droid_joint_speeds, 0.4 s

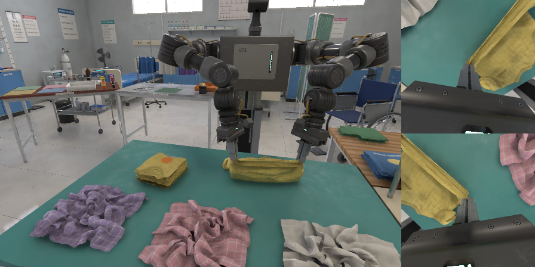R joints 96 19 -112 87 -60 4 103, 589 -123 900, 10 16 -98, 83 -56 0, 3. L joints 96 17 -112 86 -59 5 97, 589 113 900, 10 -16 -98, -89 -46 -1, 3. Torso joints 743. Base. Camera 1311 -198 1277, -93 -6 -37, -6 100 0

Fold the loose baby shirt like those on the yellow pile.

[-0.19, -0.24, -0.07, -0.57, 0.02, -0.03, 0.06, 0.96, -0.18, -0.25, -0.10, -0.58, 0.03, -0.01, -0.05, 1.00, 0.001, 0.000, 0.000, 0.000]
